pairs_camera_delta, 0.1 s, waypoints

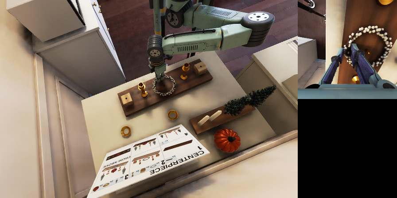R 56 -129 802, 12 36 92, 52 77 -37, 21. Base. Camera 754, -12 -36 -93

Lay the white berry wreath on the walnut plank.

position x=+0 y=+0 z=-1 rotation rx=-0.1 ry=-0.2 rz=-0.5 grip=+15 | base forward=+0 left=+0 turn_left=+0.0
